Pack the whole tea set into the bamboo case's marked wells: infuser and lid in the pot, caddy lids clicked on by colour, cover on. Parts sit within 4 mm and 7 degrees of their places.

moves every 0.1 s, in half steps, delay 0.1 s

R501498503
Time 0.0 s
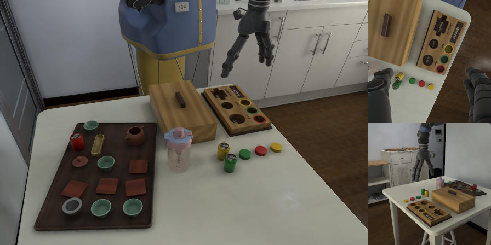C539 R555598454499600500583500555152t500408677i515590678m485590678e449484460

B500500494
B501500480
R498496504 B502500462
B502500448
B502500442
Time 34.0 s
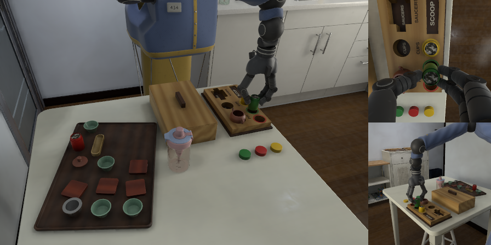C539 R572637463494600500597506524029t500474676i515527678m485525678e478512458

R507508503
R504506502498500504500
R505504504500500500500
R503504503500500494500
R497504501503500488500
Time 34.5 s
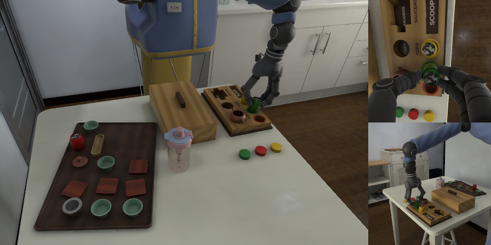C539 R573640464488599499596512524028t500474676i515526678m485524678e482513459

R492506499504500484500
R492508499504500484500
R493512501503500488500
R497514501501500492500e475516488
R499512502
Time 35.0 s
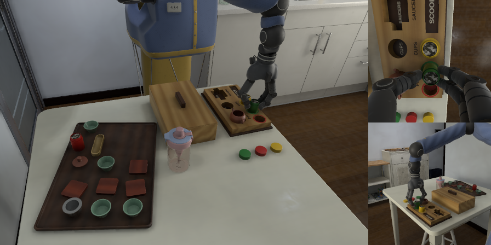C539 R571643463499600502597501524028t500474676i515526678m485524678e471517454

R501508503501500498500
hold
hold
hold
hold
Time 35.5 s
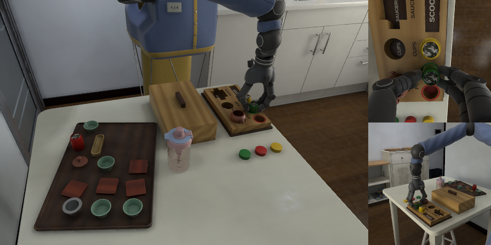C539 R571645463500600503597499524028t500474676i515526678m485524678e470518453

Rt500504499i500497499m500498499
Rt500499500i500499500m500499500
Rt500498500i500502500m500502500
Rt500497500i500503500m500503500
Rt500497500i500504500m500504500
Rt500495500i500505500m500506500
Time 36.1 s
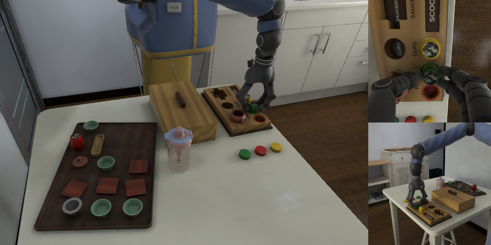C539 R571645463500600503597499524036t500470677i515530678m485528678e470518453

Ri500503500
Rt500497500
Rm500502500
Rt500499500
R499490502
R499474502
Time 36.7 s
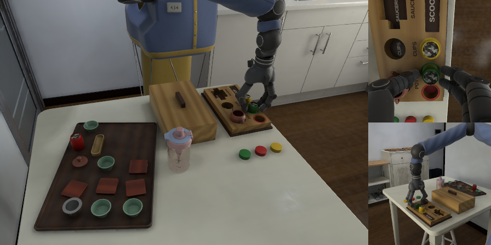C539 R571644463500600503597499524043t500466677i515532678m485532678e470518453

R492452499t500499500i500501500m500501500
R481430494e471460512
R458424487e448454511
R431434478500498500500e424462506
R410456472499496502500e407474501
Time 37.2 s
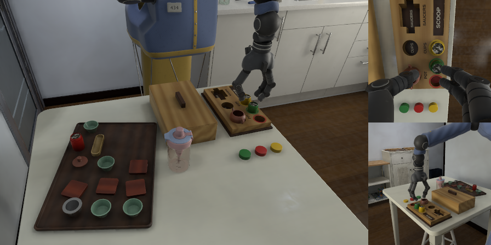C539 R560627459501600502597499525045t500465677i515533678m485533678e458507456

R401476468e403486499
R399488467499498502500e403496499
R399494467500496500500e402500501
R399494467e403504504
R399494467499496502500e404502508
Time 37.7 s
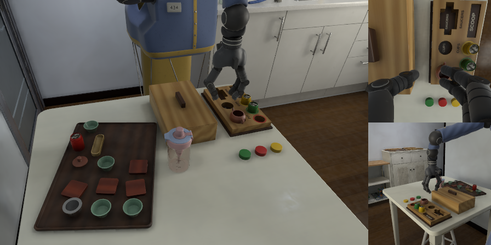C539 R532625450501600502596499528045t500465677i515533678m485533678e430505456

R399494467499496502500e407506512
R397494467499496502500e405506515
R397494467e406508518
R397494467499496502500e407510521
R399494467e411512522
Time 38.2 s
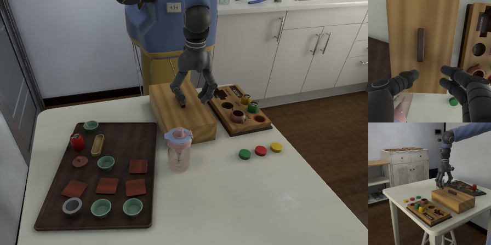C539 R504624441501600502595499532045t500465677i515533678m485533678e404506461

R399494467499496502500e412512525
R397494467499496502500e415514528
R397494467499496502500e416516531
R397494467e420518532
R397492467497496501500e421518535
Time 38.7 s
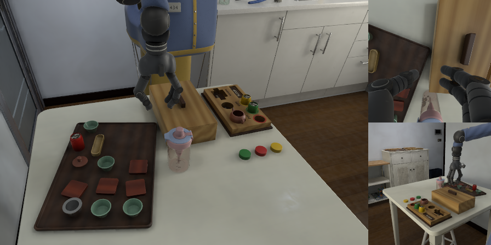C539 R476623431501600502594498535045t500465677i515533678m485533678e380510470

R396494469e426522534
R398496469499496502500e430524534
R399498467e437526533
R400500466497496503500e439526533
R397502467e442528532
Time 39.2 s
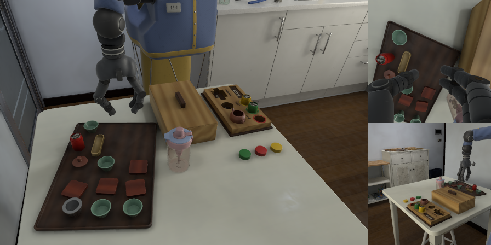C539 R451623423501600501593499538045t500465677i515533678m485533678e361516480

R396504469499498502500e444530531
R399510467499498502500e449532529
R401518468e455534527
R414526472499498502500e464532520
R435536480499498502500
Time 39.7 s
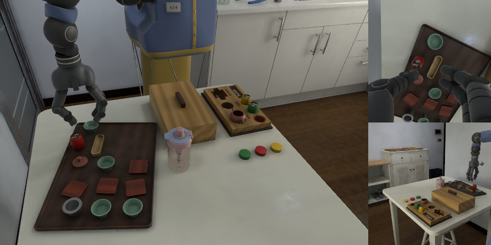C539 R423629413501600501592498540045t500465677i515533678m485533678e347524488

R460536488
R483532495
R496520500
R501506503497500501500
hold
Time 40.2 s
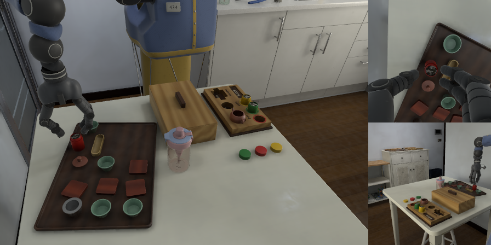C539 R419636412500600501592499540045t500465677i515533678m485533678e345529488

hold
R502496501
hold
R504496502
hold
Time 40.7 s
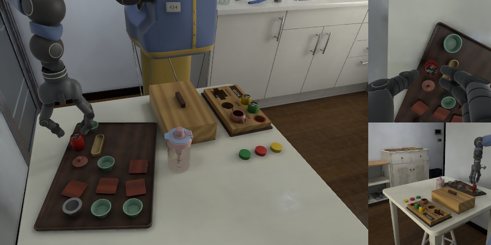C539 R419635412500600500592500540045t500465677i515533678m485533678e345528488

hold
hold
R501508503
R503522503
R503534503
